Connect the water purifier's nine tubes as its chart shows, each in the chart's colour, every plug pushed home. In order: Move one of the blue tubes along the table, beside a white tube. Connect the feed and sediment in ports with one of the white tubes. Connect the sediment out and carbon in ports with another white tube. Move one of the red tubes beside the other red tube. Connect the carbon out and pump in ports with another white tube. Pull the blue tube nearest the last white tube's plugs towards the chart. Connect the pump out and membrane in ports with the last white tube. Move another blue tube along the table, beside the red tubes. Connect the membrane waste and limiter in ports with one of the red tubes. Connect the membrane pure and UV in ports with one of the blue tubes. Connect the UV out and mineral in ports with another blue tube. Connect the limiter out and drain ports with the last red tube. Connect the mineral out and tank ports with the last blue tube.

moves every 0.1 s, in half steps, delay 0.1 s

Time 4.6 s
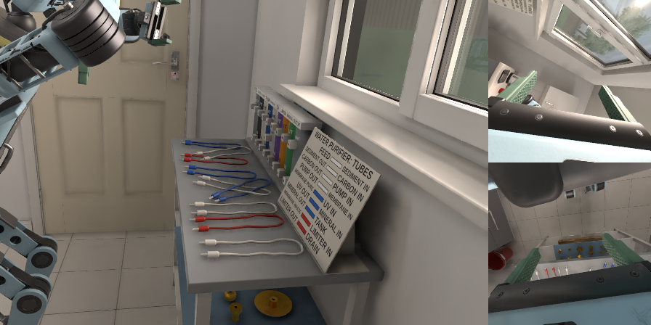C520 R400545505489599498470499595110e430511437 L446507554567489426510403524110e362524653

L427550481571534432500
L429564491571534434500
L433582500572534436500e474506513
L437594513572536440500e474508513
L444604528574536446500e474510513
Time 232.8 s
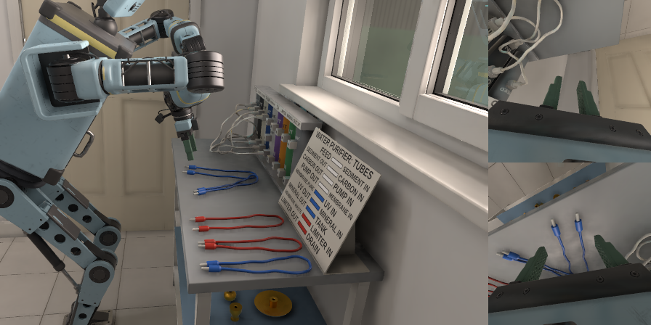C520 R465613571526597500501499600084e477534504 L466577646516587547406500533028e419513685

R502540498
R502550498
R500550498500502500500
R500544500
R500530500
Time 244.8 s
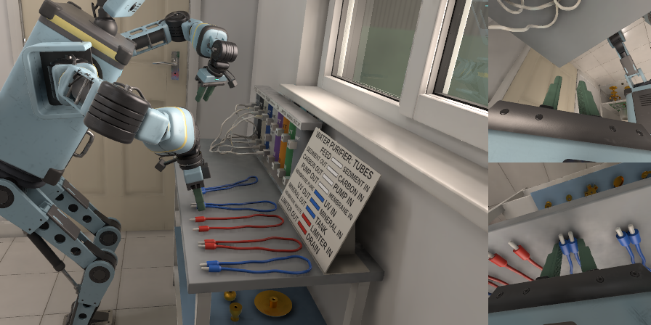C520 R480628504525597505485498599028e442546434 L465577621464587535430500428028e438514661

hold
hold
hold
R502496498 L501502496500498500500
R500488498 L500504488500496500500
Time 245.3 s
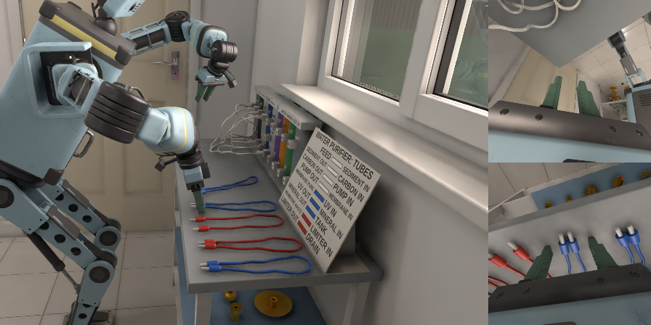C520 R479628504525597505485498599064e443546434 L465577621464587535431500428028e438514661

R500474500 L500506476498490498500
R500460502500502498500 L501510463495482495500
R501452504498514498500e503480504 L501514451495476493500e511502480
R499448504495530497500 L503516438495472493500e513500471
R499452506493548495500 L502518435495470493500
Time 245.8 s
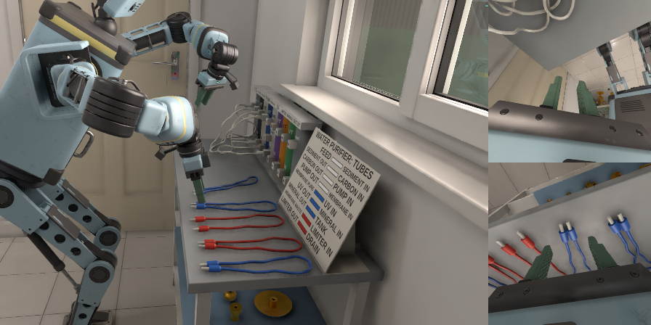C520 R479618505526596502493500600064e441544433 L466579612463589527442500418028e440514658

R500460510489564494500 L502520435494470491500
R498468513487576494500e571474564 L502518435494470491500
R498472513485584495500 L502518435494470491500
R498470513483586497500 L502518433496470491500
R496472513484586501500 L504518432498468490500
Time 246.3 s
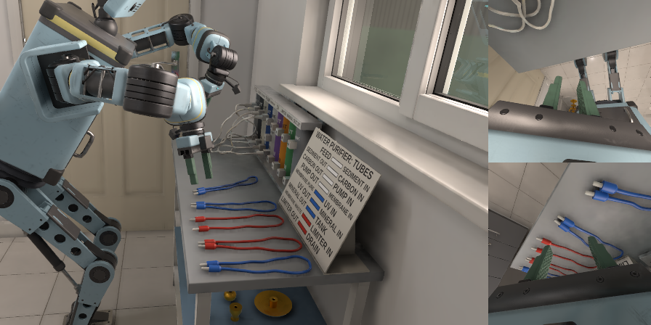C520 R479609507522594474556510582064e456538446 L466584594465593512468500405028e444516651

R496472511484586503500e544486563 L502518433498468490500
R496472511487586504500e534486553 L502518435496470489500
R496472513487586506500e522480545 L502518435498470488500e501498486
R494474513487584508500e515472536 L502520435498470490500e507496460
R496472511490584510500e508480523 L502520433501470492500
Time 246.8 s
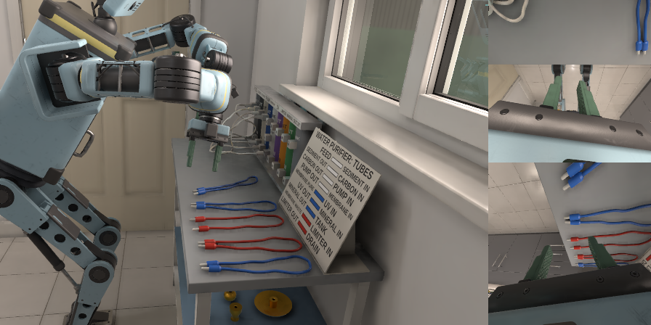C520 R477601511487589456596522515064e467534462 L466589576473596501496500400028e447516642

R496472511492584512500e501492504 L502518433500470490500
R496474511496578513500 L503514438500472490500
R496480511498568511500 L502514447501476492500
R497486507497552509500 L501512459501482494500
R499490504499534506500 L501506473501488496500
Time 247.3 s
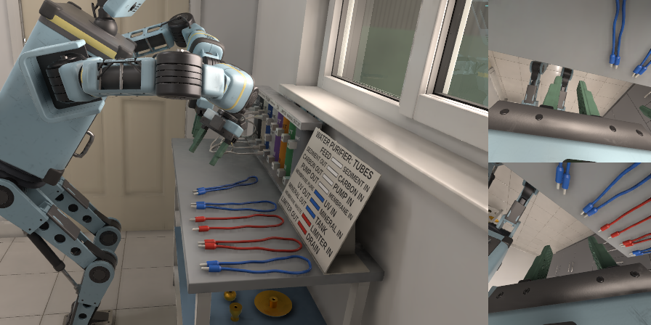C520 R476594514451583475579531448064e467532463 L467594559481598496522501402028e448515629

R499494504501516504500 L500502488500494498500
L499502496
hold
R500500500500500500500 L500500500
hold
B500498500
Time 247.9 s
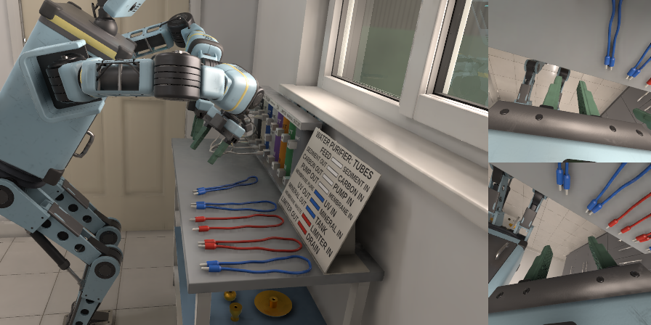C520 R476593515446582480572533439064e466532462 L467595557482598496526500403028e448515626

B500496500
B500492500
B500487500
B500483500
B500480500
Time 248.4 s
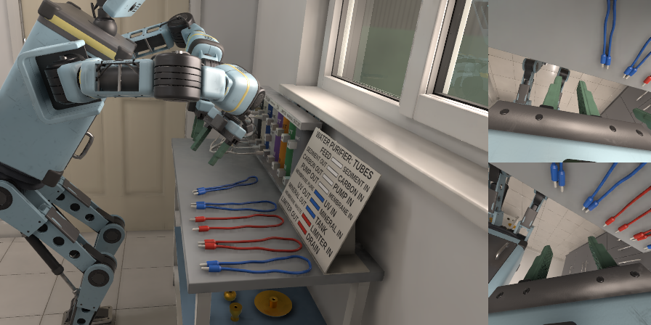C520 R477593511446582480572533440064e467532458 L468595553482598495525500403028e448515623

B499476500
B499473500
B500470500
B500468500
B500466500
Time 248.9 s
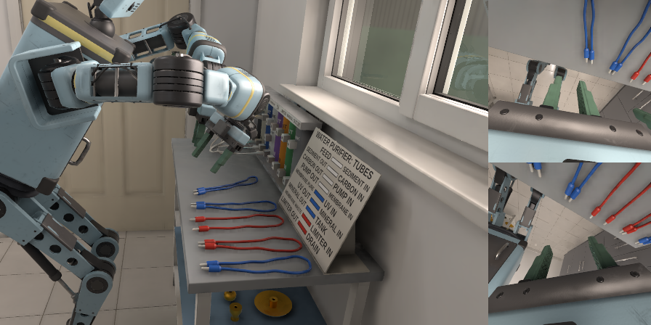C520 R480593496446582480572533440064e469532445 L470595539482598496525500403028e451515610

B499464500
R500500498 B499463500
B500462500
B500462500
B500462500
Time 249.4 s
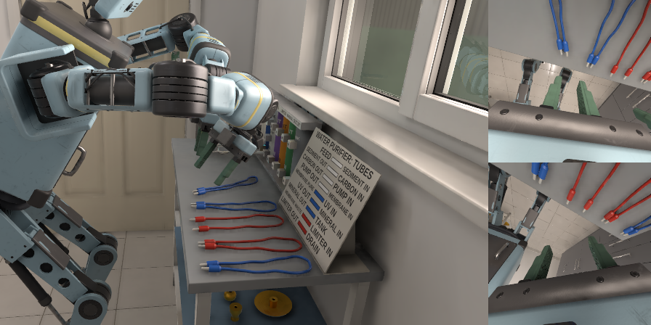C520 R483593476446582480572533440064e473532426 L474595519482598496525500403028e454515590

B499463500
B499464500
B499466500
B500468500
B500470500
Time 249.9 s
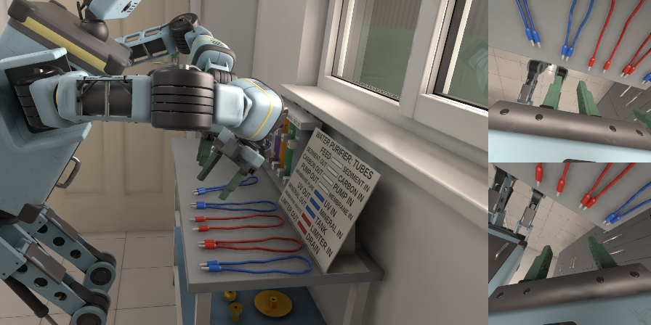C520 R487593457446582480572533440064e477532406 L478595500482598496525500403028e458515571

B500472500
B500475500
B500479500
B500483500
B500487500
